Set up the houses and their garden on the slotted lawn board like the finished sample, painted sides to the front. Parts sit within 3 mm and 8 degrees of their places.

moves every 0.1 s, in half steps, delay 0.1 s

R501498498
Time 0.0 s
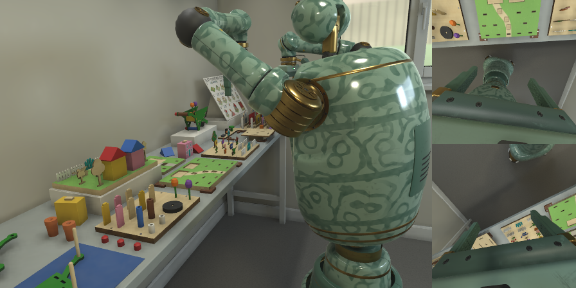C514 R578540596500600499436500423110e649499584 L520526521499600500564500577110e490477456

L501498498 B501500500
L501498498 B504501500
R500500500 B508502501
B512504501
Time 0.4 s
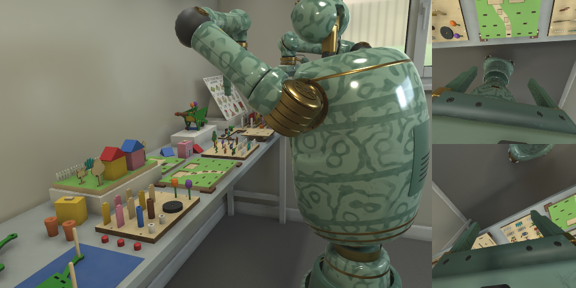C514 R578540596500600499436500423110e648498585 L520526521499600500564500577110e489477456

B516505502
B519505502
B521506502
B522507502
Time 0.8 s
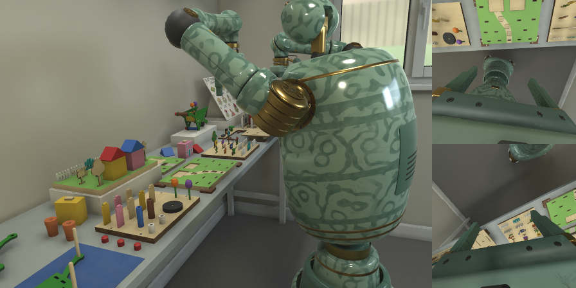C514 R570540599500600499437500423110e641499588 L512526524499600500563500578110e483477458

B524507502
B525507503
B525507503
B523507502
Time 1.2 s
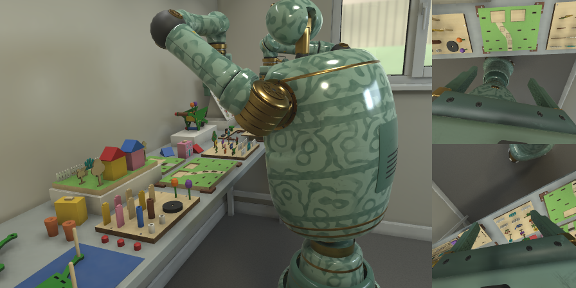C514 R559540603500600499437500422110e631499592 L501526527499600500562500578110e473477462

B522506502
B520506502
B518505502
B514504501
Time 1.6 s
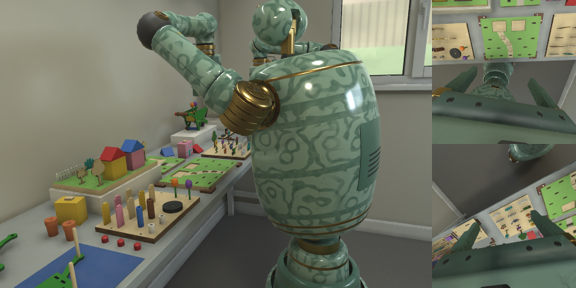C514 R549540606500600499438500422110e621498596 L492526531499600500562500578110e464477465

B510503501
B507502501
hold
hold
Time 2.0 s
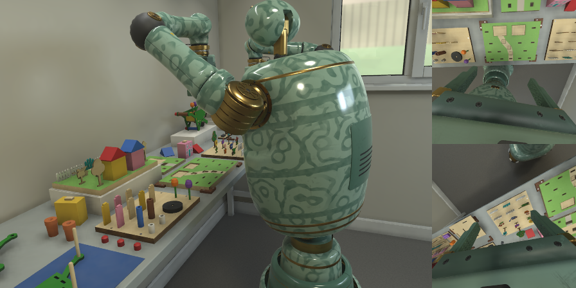C514 R545540608500600499438500422110e615498598 L488526532499600500562500579110e460477466

hold
hold
hold
hold
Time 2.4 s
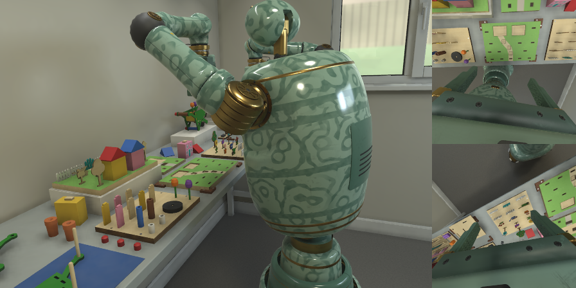C514 R545540608500600499438500422110e615498598 L488526532499600500562500579110e460477466

R499502504500490500460 L493502490
R497508510500478500460e492522511 L485504476
R491524518500462500460e490538517 L469510457
R488540529500448500460 L454516441
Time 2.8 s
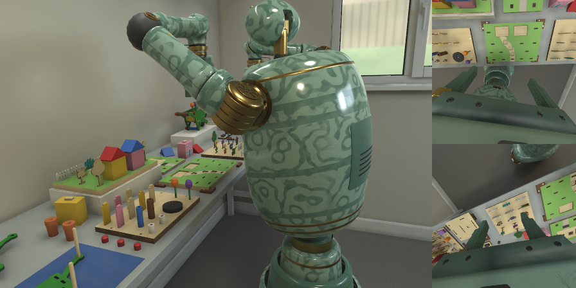C514 R545541609500600499444500417070e615500599 L487526530499600500562500579110e458478464

R486550535500436500461 L442518427
R486554535502430501500 L438520419
R486556535502430501500 L438520416
R487558538502430501500 L438522416
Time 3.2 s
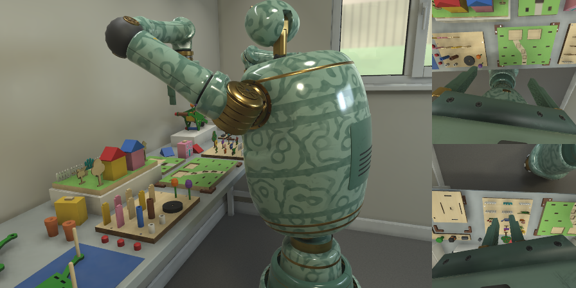C514 R541553617500600499492499400022e612508602 L474531513500600501562500579110e449482448

R486558539502428501500 L436522415
R485558536500430500500 L436522415
R485558536500430500500 L436520415
R485558536500430503500 L436520415e491550411
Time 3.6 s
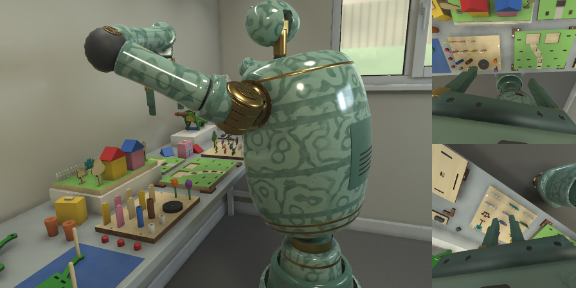C514 R538566625501600499543499410022e608513605 L461536495500600501562500579110e444489428

R485558536500430503500 L437522418499500502500e499550412
R486558535502430501500 L435522417e507548418
R489554532502440501500 L436520415
R491552526502450501500 L436522415
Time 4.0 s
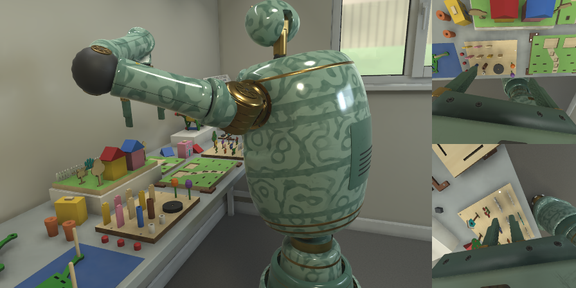C514 R536577632500600499578499438022e603519606 L449540480500600501562499579110e444500409

R492546517502468501500 L438522416
R496542509502484501500e492508501 L435520417
R498532503502494501500 L433520415
R500520500 L438522416
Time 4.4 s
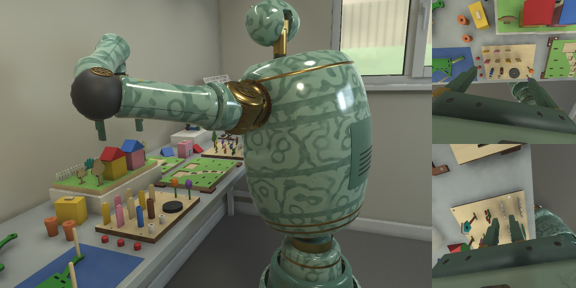C514 R534588636500600499592499460022e600522607 L434545460500600501562499579110e449510393

R500512500 L445524424
R500506500 L452524437
L468526459
L483526480
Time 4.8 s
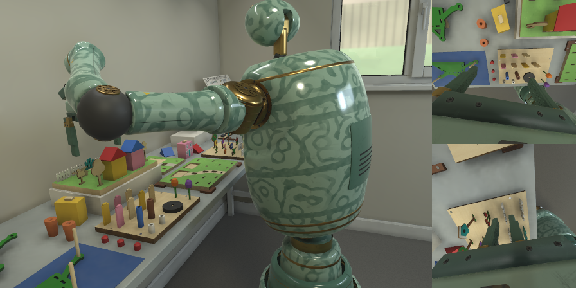C514 R534591636500600499592500460022e599523607 L423550445500600501562499579110e454517384

L493516492
hold
hold
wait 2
R501512498
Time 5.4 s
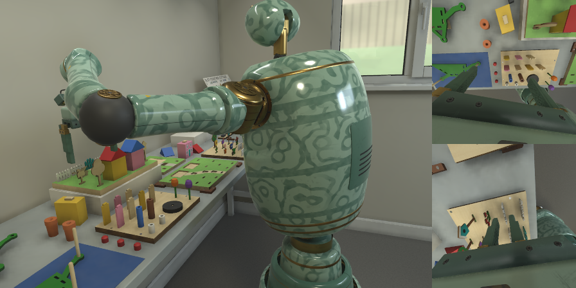C514 R534591636500600499592500460022e599523607 L422553443500600500562500579110e455519382

R502524497
R503534500
R502536501
R500530500
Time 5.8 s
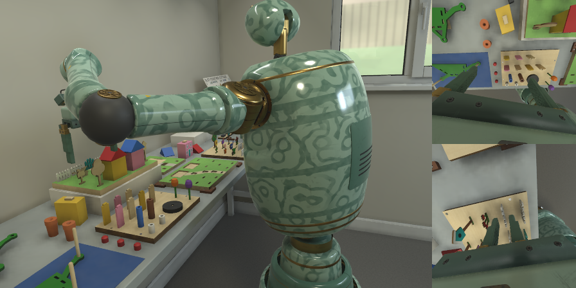C514 R534595636500600499592500460022e599525607 L422553443499600500562500579110e455519382

R498518499
R501510498
R501506498
hold
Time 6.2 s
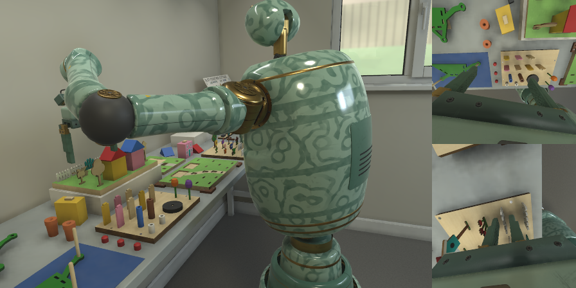C514 R534600636500600499592500460022e598527607 L422553443499600500562500579110e455519382

hold
R500498500
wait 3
R500498500500500500478
hold
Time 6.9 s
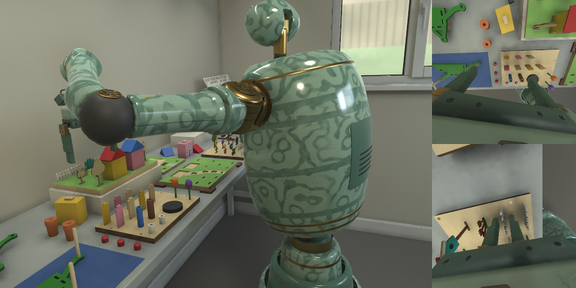C514 R534601636500600499592500460022e598527607 L422553443499600500562500579110e455519382

hold
hold
R501492498
R501480498
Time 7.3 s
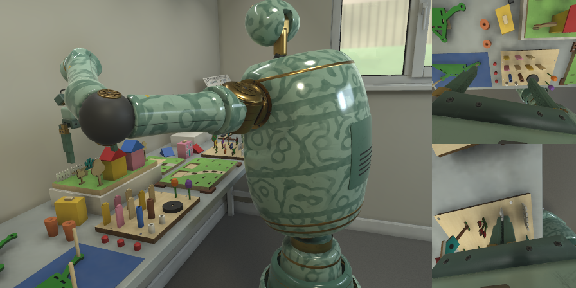C514 R534601636500600499592500460002e598527607 L422553443499600500562500579110e455519382

R501462498
R500444497
R497440488
R493452472
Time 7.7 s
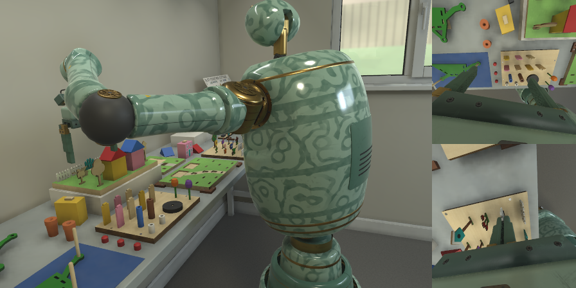C514 R534593636500600500592500460003e599524607 L422553443499600500562500579110e455519382

R485470449
R476486425
R468494409e492488501
R467496400e483486502
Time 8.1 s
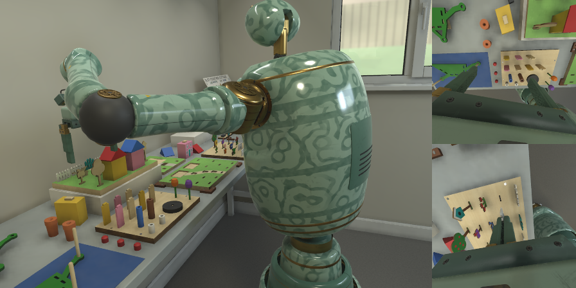C514 R531586626500600500592500460003e600522607 L422553443499600500562500579110e455519382

R467496398e473488502
R465496396e468488503
R465496396
R465498396500500500500
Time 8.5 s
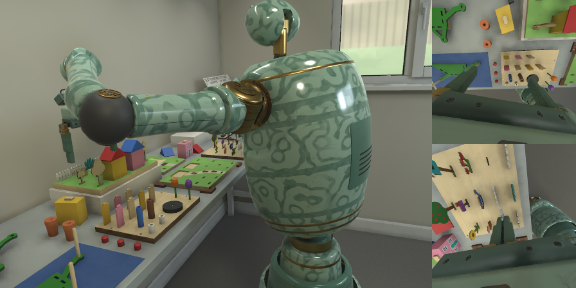C514 R524585604500600500592500460003e595519608 L422553443499600500562500579110e455519382

R465496396
R468496396
R467496398
R465498396
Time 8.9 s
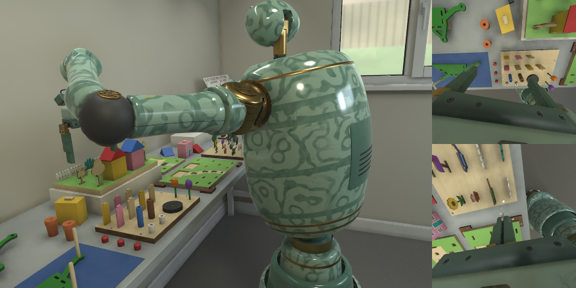C514 R517584582500600500592500460003e583516608 L422553443499600500562500579110e455519383

R465498396
R467498398
R467500398
R465502399
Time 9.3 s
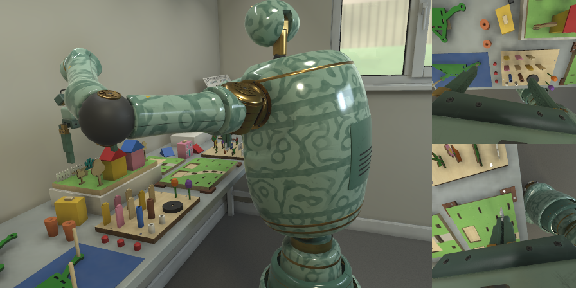C514 R509584560500600500592500460003e565513604 L422553443499600500562500579110e455519383

R465506399499500502500
R465510399
R469516407
R473520422
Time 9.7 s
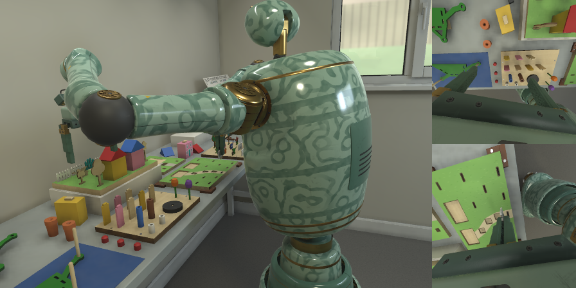C514 R502585538500600500592500460003e545511594 L422553443499600500562500579110e455519383

R481524441
R488526463
R493526480
R497522490
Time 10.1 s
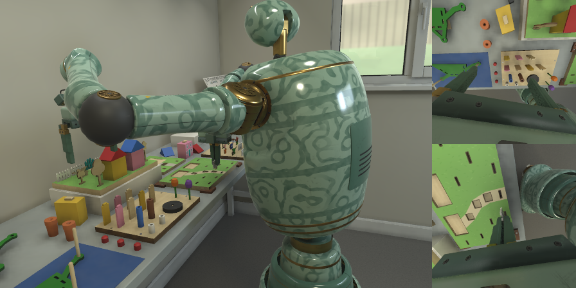C514 R498590525500600500592500460003e533514585 L422553443499600500562500579110e455519383

R498516499
R500508500
R502504501
hold
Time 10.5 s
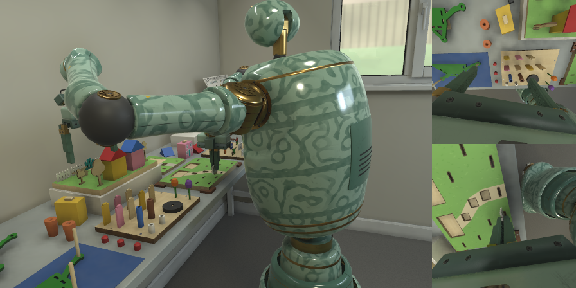C514 R498594524500600499592500460003e532517584 L422553443499600500562500579110e455519383

hold
R500498500
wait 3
R502502497
R504506495
R502508497
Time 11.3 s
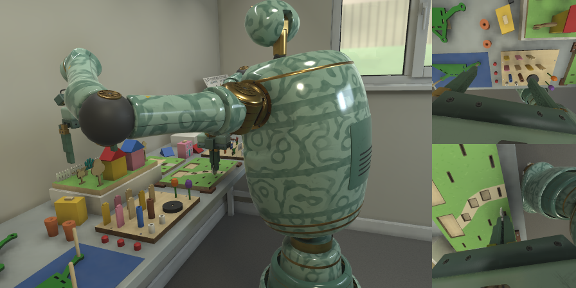C514 R497594524500600499592500460003e532517584 L422553443499600500562500579110e455519383

R501508498
R502508501
R502510501
R500510500
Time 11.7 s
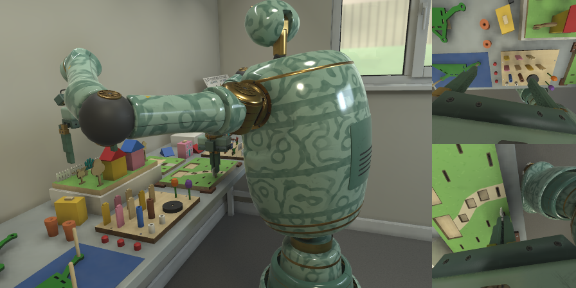C514 R498596523500600499592500460003e531518584 L422553443499600500562500579110e455519383

R501510498
R500510500
R500508500
R500504500
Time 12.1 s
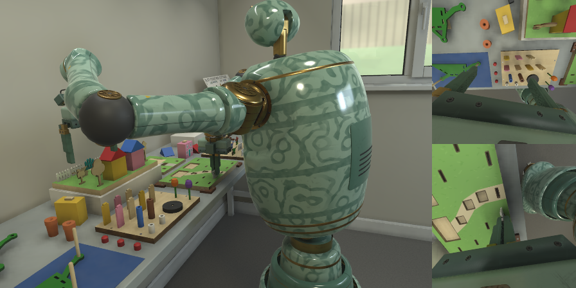C514 R498599523500600499592500460003e531520584 L422553443499600500562500579110e455519383

hold
hold
R500500500
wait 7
R500500500500500500519
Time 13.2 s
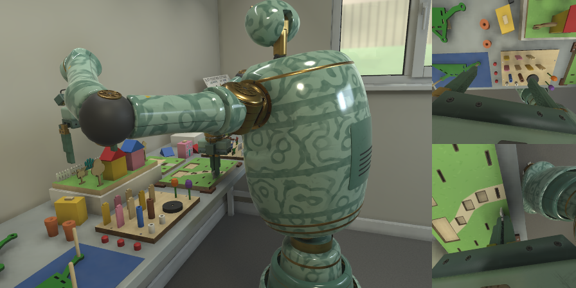C514 R498599523500600499592500460003e531520584 L422553443499600500562500579110e455519383

hold
hold
hold
R503496500
R501486498
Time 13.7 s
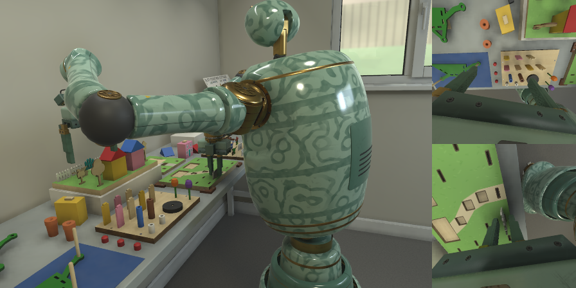C514 R498599524500600499592500460022e531520584 L422553443499600500562500579110e455519383

R500472500
R503454502
R509444512
R516454529
